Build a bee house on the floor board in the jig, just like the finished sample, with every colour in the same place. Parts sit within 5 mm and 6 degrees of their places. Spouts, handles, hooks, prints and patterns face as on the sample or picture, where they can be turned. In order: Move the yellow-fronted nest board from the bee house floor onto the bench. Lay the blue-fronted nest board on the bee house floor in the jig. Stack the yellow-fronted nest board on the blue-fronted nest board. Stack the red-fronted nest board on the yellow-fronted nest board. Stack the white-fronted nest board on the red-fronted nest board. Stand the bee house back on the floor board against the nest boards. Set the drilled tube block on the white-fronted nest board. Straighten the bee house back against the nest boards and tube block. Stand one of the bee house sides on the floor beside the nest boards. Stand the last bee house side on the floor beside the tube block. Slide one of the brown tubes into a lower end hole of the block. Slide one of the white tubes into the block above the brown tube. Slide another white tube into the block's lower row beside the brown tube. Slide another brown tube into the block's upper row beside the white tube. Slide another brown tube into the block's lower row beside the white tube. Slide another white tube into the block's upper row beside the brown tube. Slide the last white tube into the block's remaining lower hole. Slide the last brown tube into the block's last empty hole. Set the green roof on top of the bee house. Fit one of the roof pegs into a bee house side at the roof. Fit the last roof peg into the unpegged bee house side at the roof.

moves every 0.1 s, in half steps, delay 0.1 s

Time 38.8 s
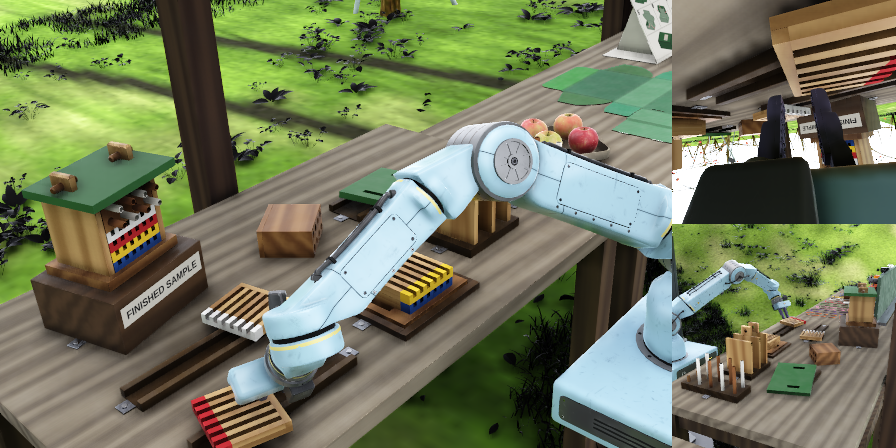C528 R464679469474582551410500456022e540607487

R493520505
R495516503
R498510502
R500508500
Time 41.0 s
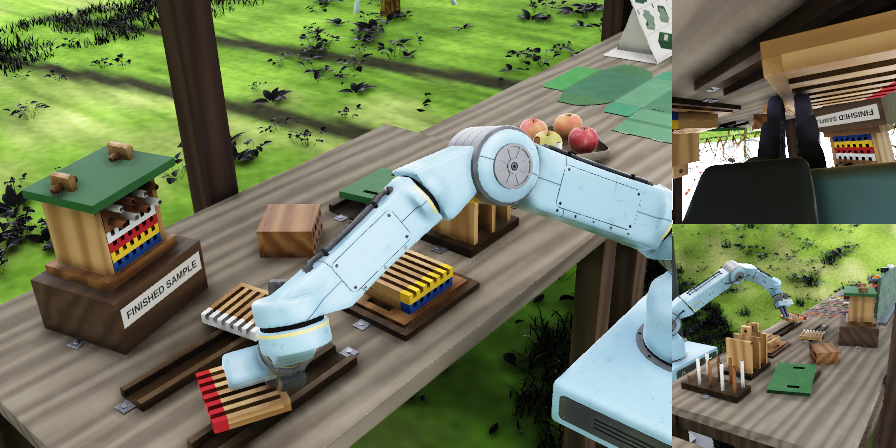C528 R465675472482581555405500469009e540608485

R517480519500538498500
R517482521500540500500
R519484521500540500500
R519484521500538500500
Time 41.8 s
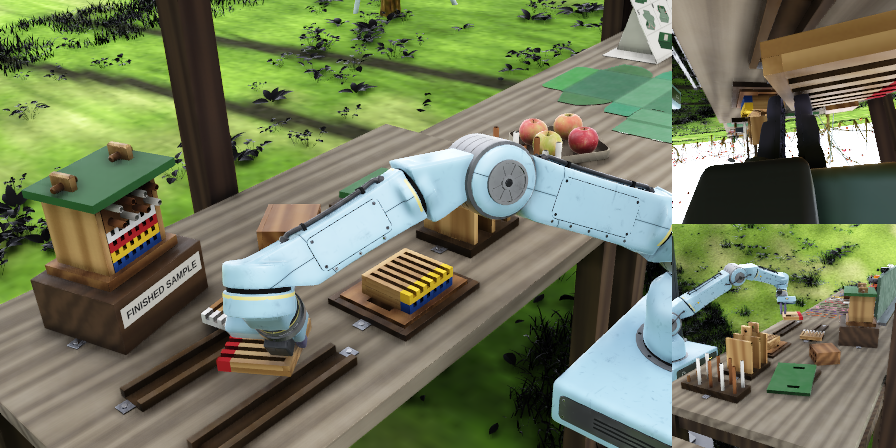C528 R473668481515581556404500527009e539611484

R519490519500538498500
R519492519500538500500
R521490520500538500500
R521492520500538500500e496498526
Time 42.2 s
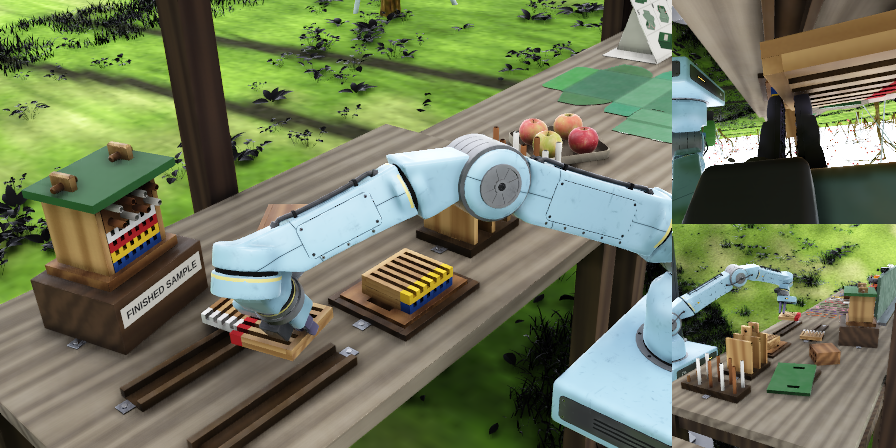C528 R477666485531581549415500553009e538612486

R519494519500540500500e495498528
R519494521500538500500e498494526
R519494519500538500500e500492526
R519494518500538498500e499494528
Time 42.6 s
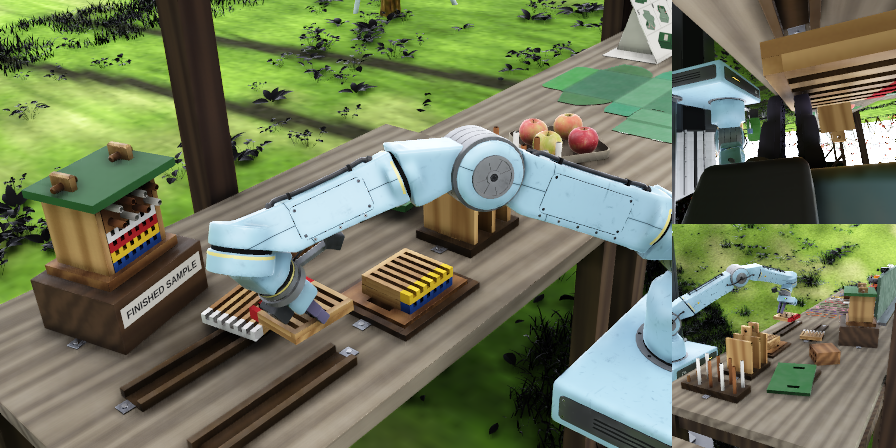C528 R481664490544582538435500576009e537611492

R519494519500540498500
R519496519500538500500
R519496519502538500500
R519496519502538500500
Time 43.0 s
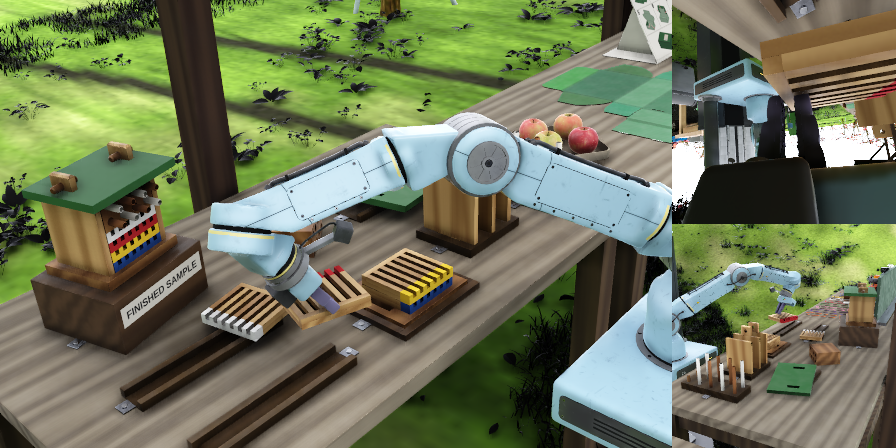C528 R485664494553582523459500591009e537608499

R517498517500538500500
R517498517500538500500
R517498519500538500500
R517498519500538500500
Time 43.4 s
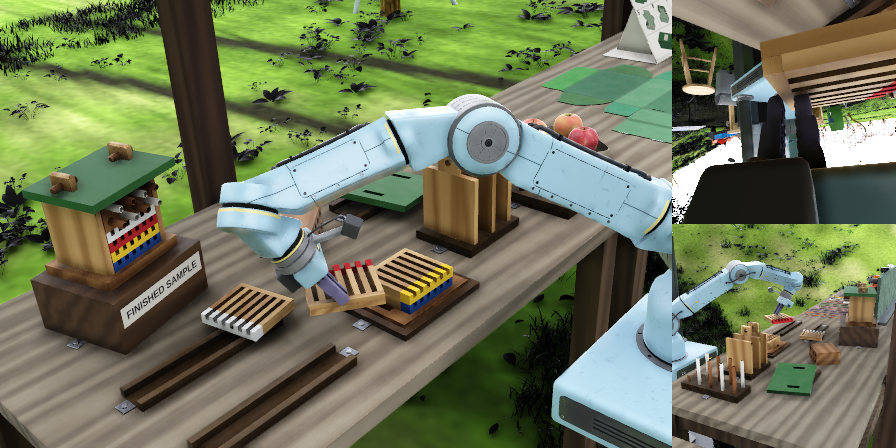C528 R489663498557582507488500599009e539605506

R517498519500538500500
R515500519500538500500
R515498519500540500500
R515500519500538498500
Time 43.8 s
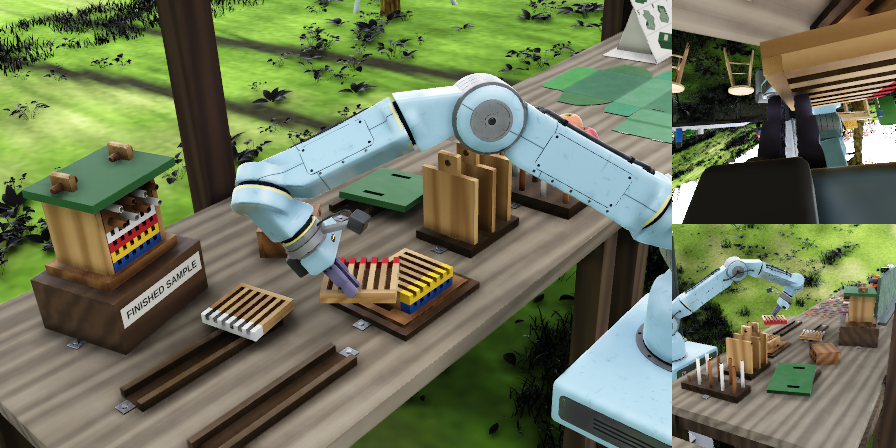C528 R493663502557582490517500599009e543600513

R515500519500538498500
R515500521502538500500
R515500521502538500500
R515500521500538500500
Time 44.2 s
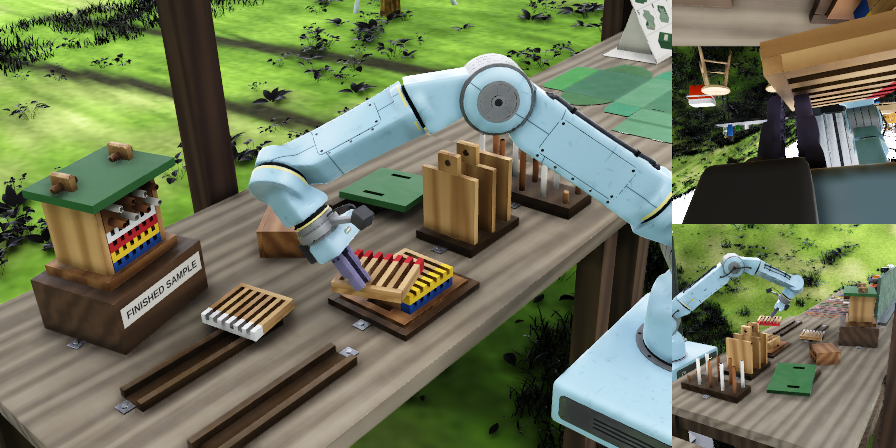C528 R496663506552582474545500589009e547594518

R513500520500538500500
R514500523500538500500
R515502521500538500500
R512502522500538498500
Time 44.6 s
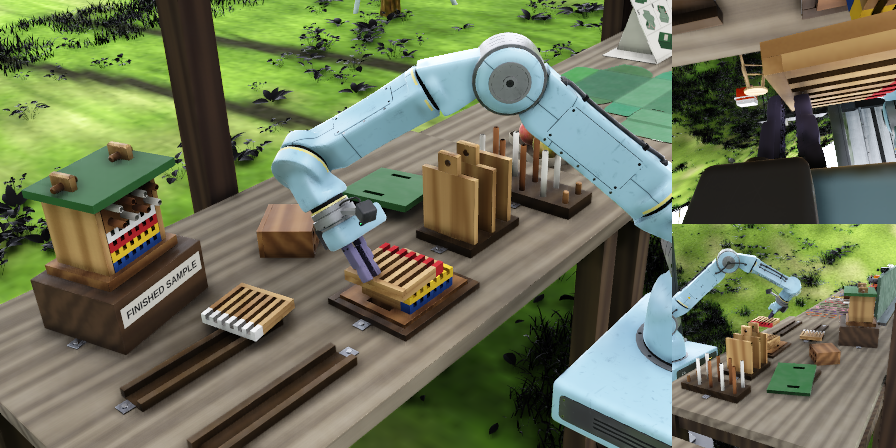C528 R499663511542582461568500573009e553589522

R512500522500538498500
R512502522500538500500
R514502523500538500500
R512502522500538500500
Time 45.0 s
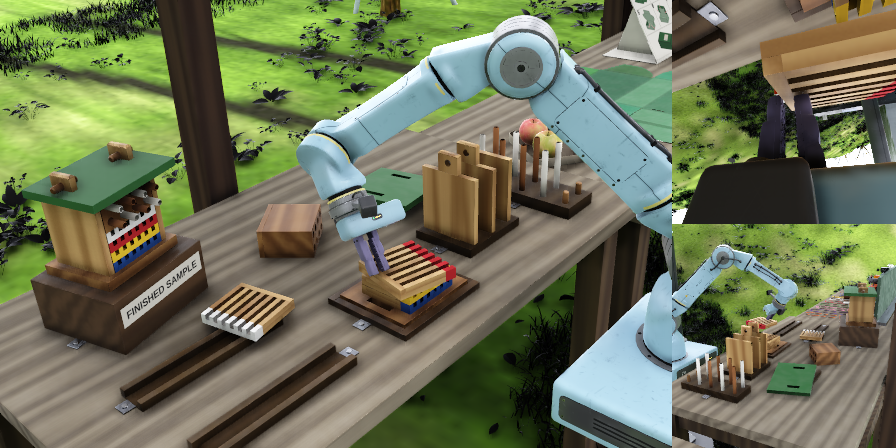C528 R502664516529582450587500550009e558584524

R512502524502538498500
R514502525502540498500
R512502524500538500500
R512502526500538500500
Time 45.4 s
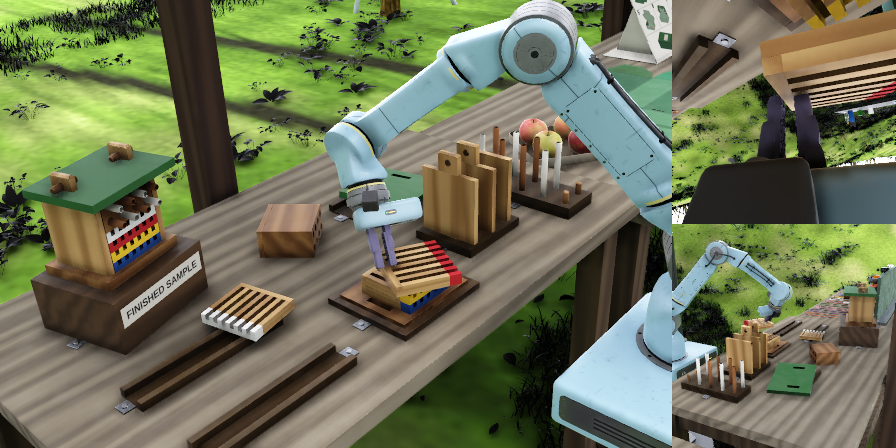C528 R505665521513582444597500523009e564580525

R511502528500538500500
R514502527500538498500
R513502529500538498500
R513502529500538500500
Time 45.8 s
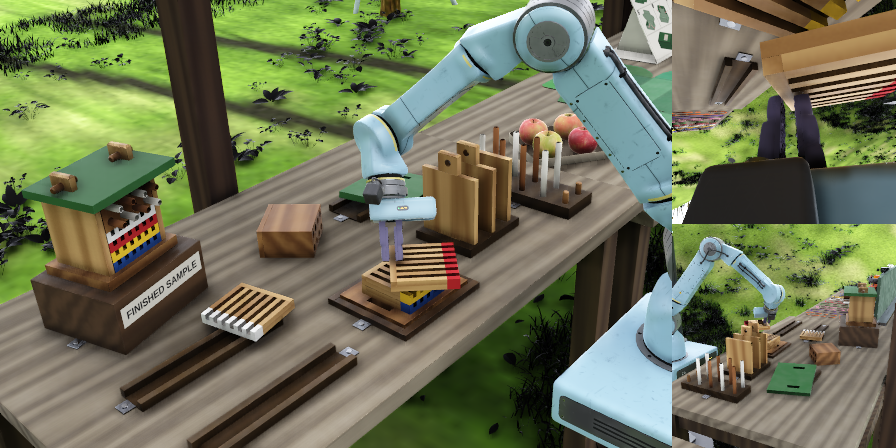C528 R508665527496582443600500493009e569576525

R511504528500538500500
R513502529500538498500
R513502531500538498500
R511502530500534500500
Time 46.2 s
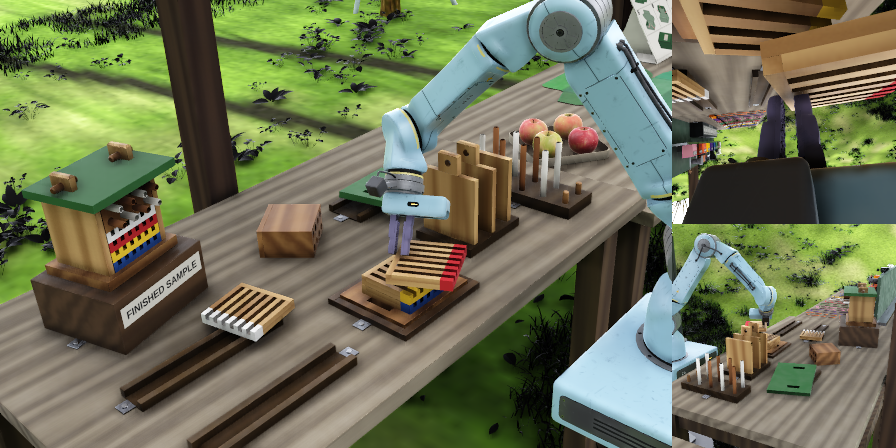C528 R511666533480582446594499465009e574573525

R507502519500522500500
hold
hold
R500500498500500500500
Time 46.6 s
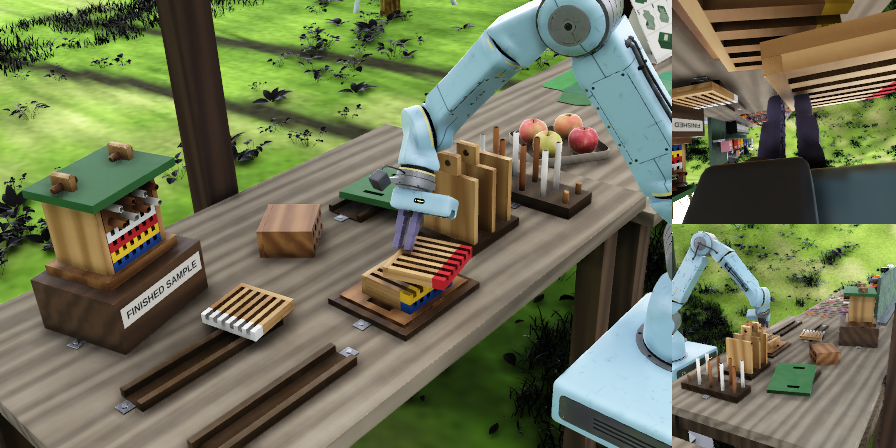C528 R512666537472582451586499449009e577571525

hold
R502500502500502500500
R506500515500516500500
R510502526500530500500
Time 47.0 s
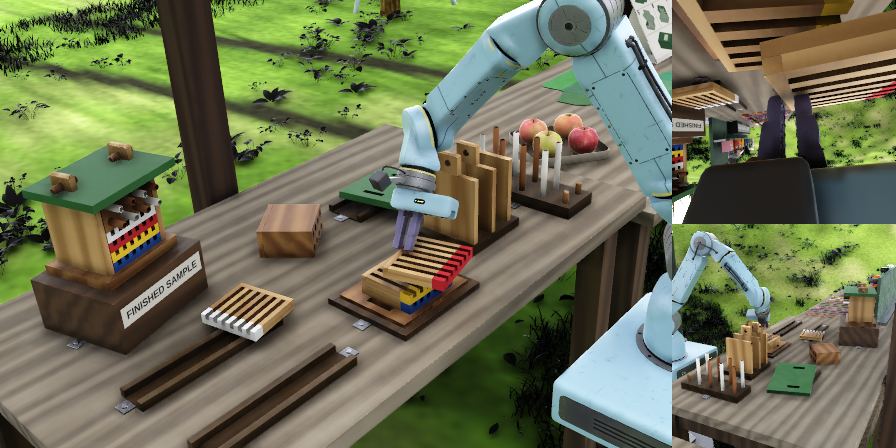C528 R512666538470582451585500447009e577571525

R507508530500532500500
R503512529500526498500
R499512520500514498500
R498510512500508500500
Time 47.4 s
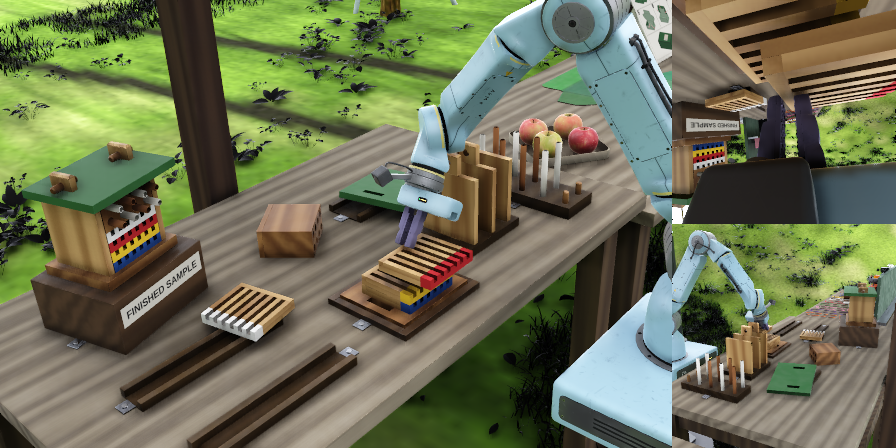C528 R514668544461582459572499430009e579570525

R497506508
R500502502
hold
hold
R496500501
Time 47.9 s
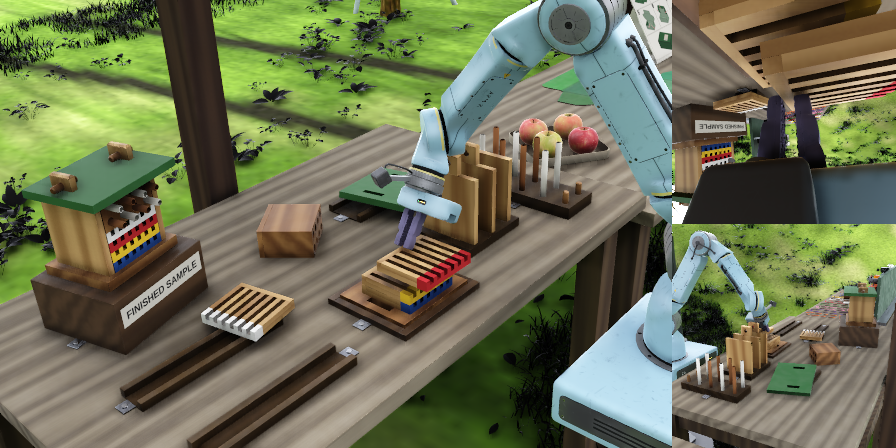C528 R513669545460582460571500429009e578571525

R491504507
R486508512500498500500
R481510517
R477512518
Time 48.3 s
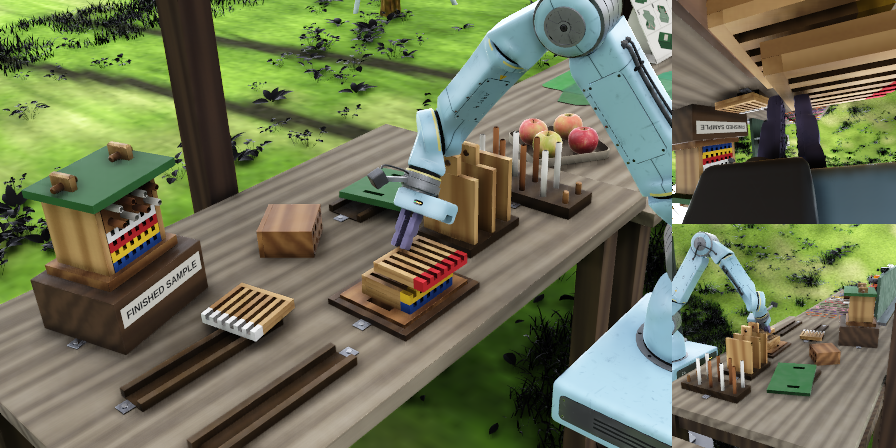C528 R511670546460582459571500430009e576572526

R477512518
R484512513
R490510509
R498508502
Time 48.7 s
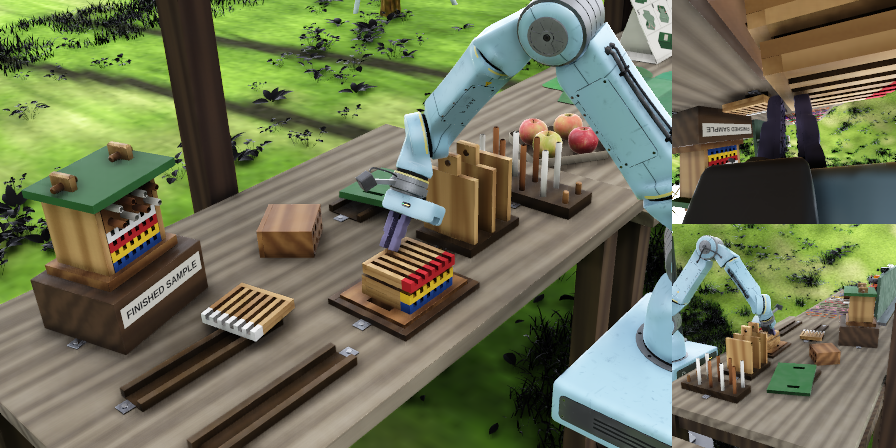C528 R507673550460582459571500430009e571576529

R500506500500498500500
hold
hold
hold
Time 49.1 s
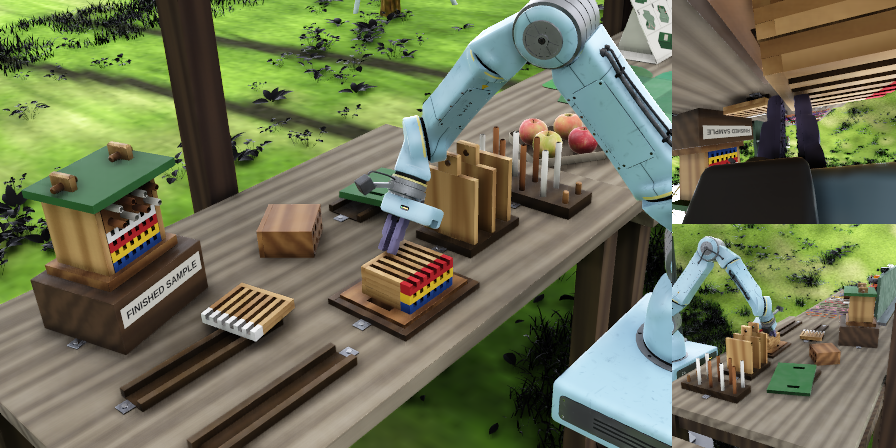C528 R506674550461582459572500430009e570576530

hold
R500498500500500500510
R500498500500500500505
hold
hold
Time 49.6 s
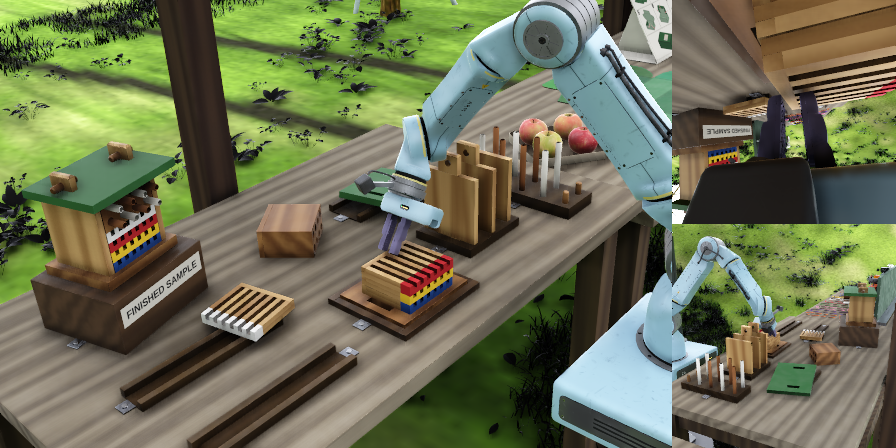C528 R506674550461582459572500431017e571576530

hold
hold
R500494500
R498486500
R492472499500506500500
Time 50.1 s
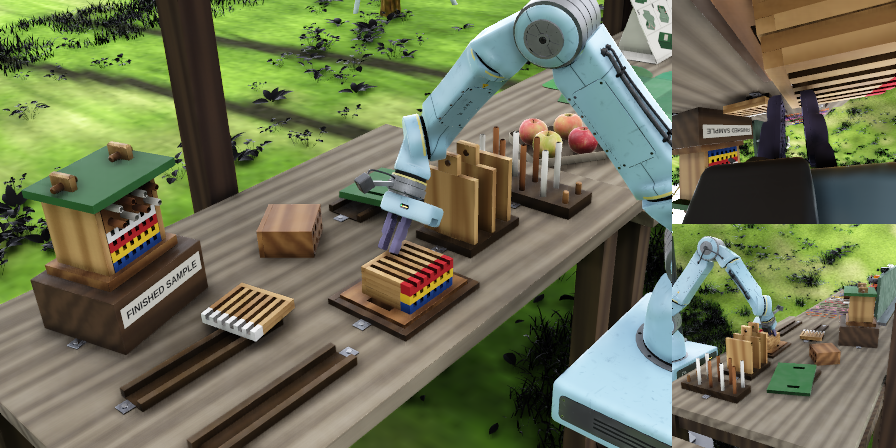C528 R506673550461582459572500431014e571576530

R484462497500512500508
R472458495500522500500
R461464491500530500500
R453474488500534500500
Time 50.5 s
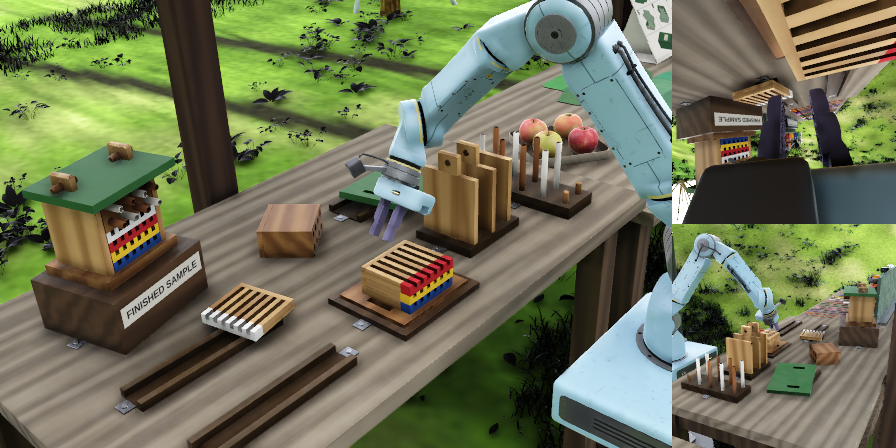C528 R501664549455582466560500420022e574573524

R451482488500538500500
R449488489500540500500
R449492487500538500500
R449498489500538500500
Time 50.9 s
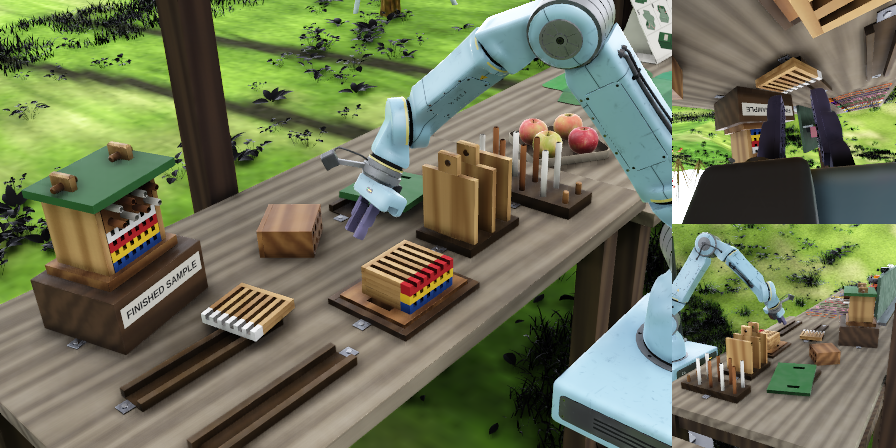C528 R491661547448582478539500408022e572573518

R449502489502538500500e473514455
R451506492502538500500e469518454
R451510492500538502500e469522456
R454514494500538502500
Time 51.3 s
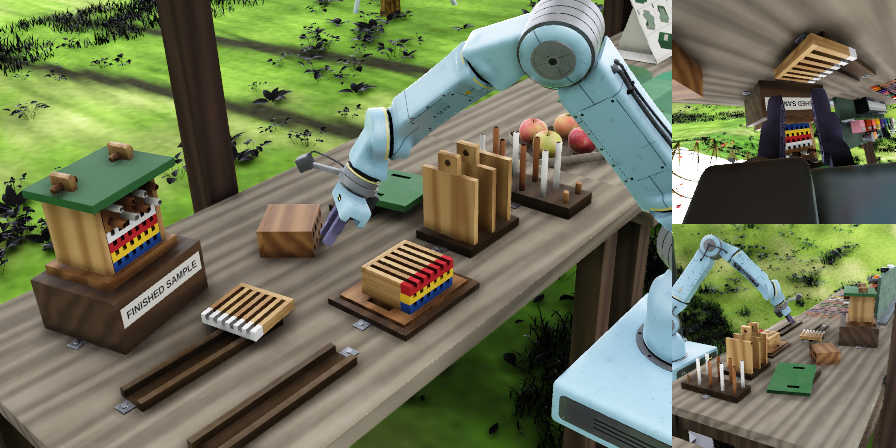C528 R480662544444582494511500401022e567576509

R456516495500536500500
R455518492500538500500
R455522492500538500500
R457524493500538500500
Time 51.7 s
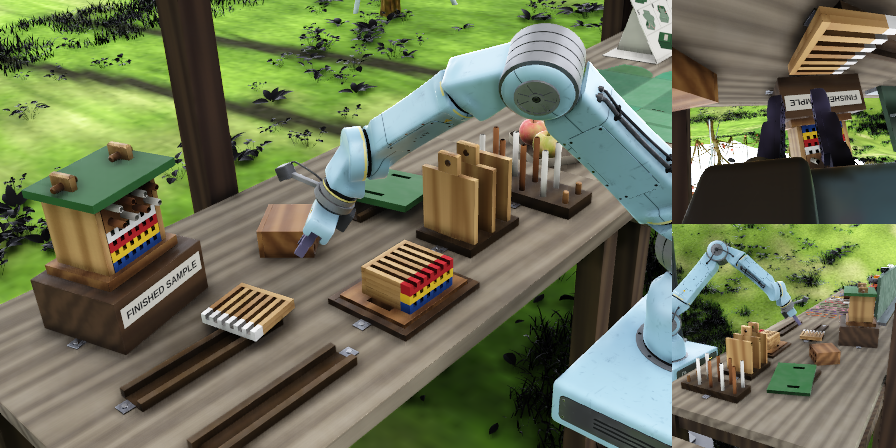C528 R470666543444582510482500402022e559583499

R458524495500538500500
R459528493500538500500
R463530494502536500500
R470532495502528500500
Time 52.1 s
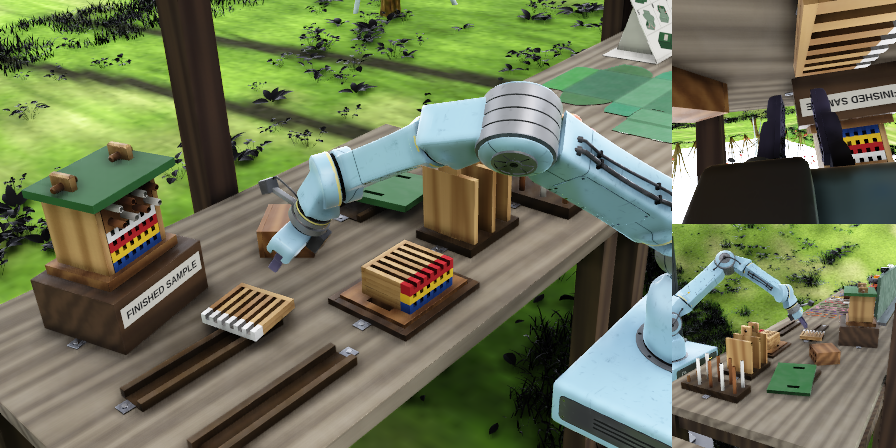C528 R461671541449582525456500410022e549596485

R478534496500520500500
R488526500500512500500
R494520499
R500510500
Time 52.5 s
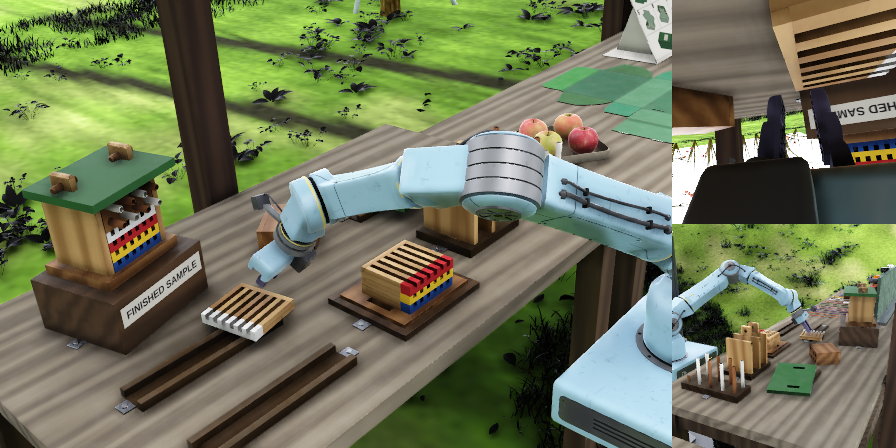C528 R456678540453582532444500417022e542608477

hold
hold
hold
R498502498
R497506495
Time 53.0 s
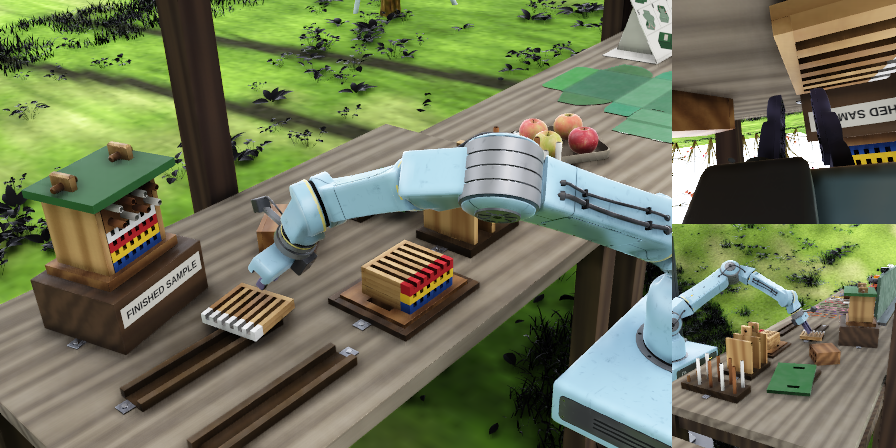C528 R457678540453582532445500417022e542609477

R495514495502498500500
R495518495
R496518497
R498514498500498500500
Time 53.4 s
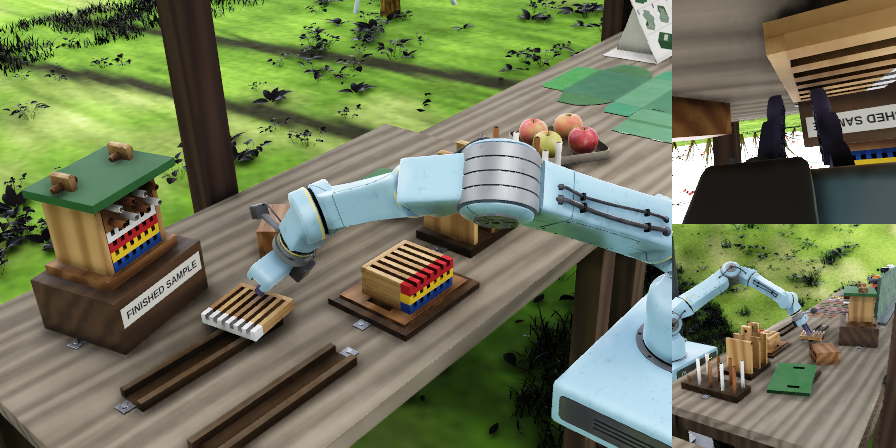C528 R455681539452582532445501416022e541610477

R500510498
R502506500
hold
hold
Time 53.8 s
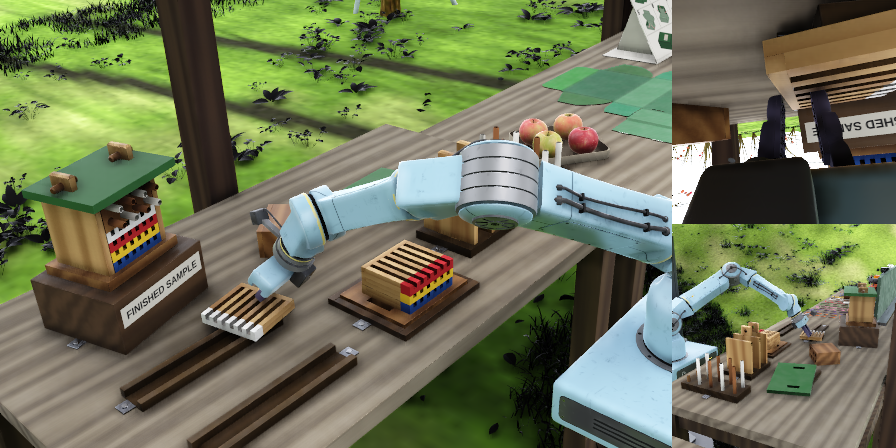C528 R455683539452582532446501416022e541611477

R500502500500500500478
hold
hold
hold
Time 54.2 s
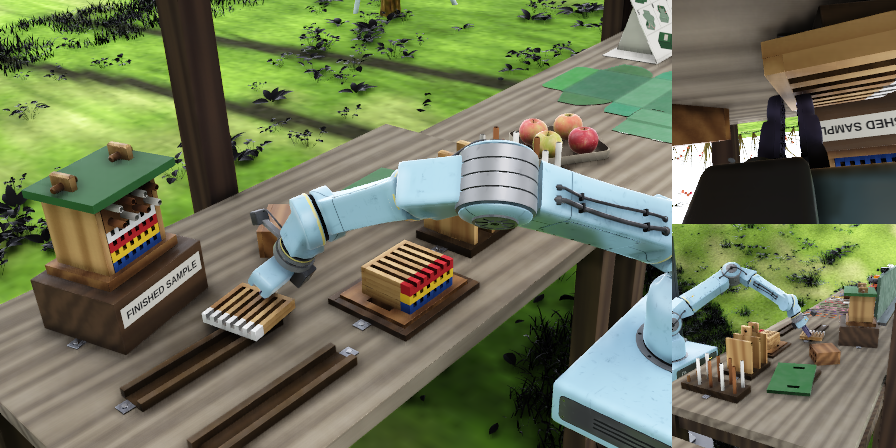C528 R455683539452582532446501416010e541611477

hold
hold
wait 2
R500492500
R500484500
